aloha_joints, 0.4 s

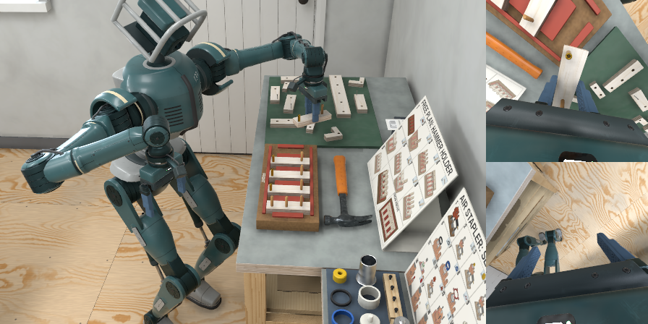R joints 108 78 -85 121 -75 107 -134, 344 -338 1042, 0 0 -100, 0 -100 0, 110. L joints 94 63 -77 111 97 -105 -74, 415 296 1016, 2 1 -100, -85 53 -1, 37. Torso joints 353. Base. Camera 1162 -1087 1899, -50 66 -56, 81 59 -3
[1.640, 1.104, -1.338, 1.933, 1.686, -1.833, -1.285, 0.33, 1.885, 1.357, -1.481, 2.107, -1.301, 1.874, -2.347, 1.00, 0.353, 0.000, 0.000, 0.000]

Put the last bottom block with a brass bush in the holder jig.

[1.601, 1.001, -1.377, 2.094, 1.680, -1.751, -1.471, 0.25, 1.884, 1.357, -1.482, 2.107, -1.302, 1.873, -2.347, 1.00, 0.353, 0.000, 0.000, 0.000]
